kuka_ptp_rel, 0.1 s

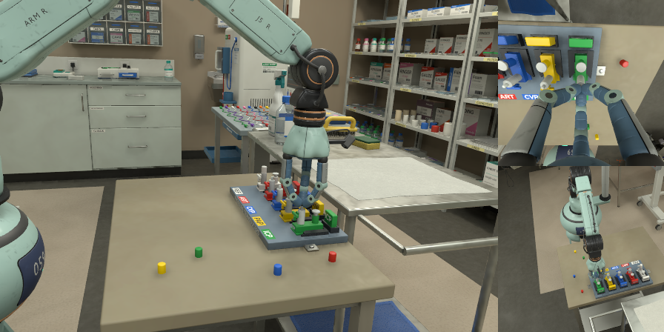R joints 5 40 79 0 55 114, 575 -50 87, -1 -1 -100, -48 -88 1, 0, tips 0 -8 147, 8 4 147, -6 4 148. Torso joints 291. Base. Camera 262 -757 374, 26 92 -28, 96 -26 4

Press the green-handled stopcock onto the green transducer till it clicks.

PTP_REL {A1 -0.01, A2 0.13, A3 0.04, A4 0.00, A5 -0.16, A6 0.01}
GRIP(0.0)
SET_thumb({thumb_x 0.0, thumb_y 0.2, thumb_z -1.3})
SET_index({index_x -1.8, index_y -1.1, index_z -1.1})
SET_middle({middle_x 2.6, middle_y -1.0, middle_z -1.9})
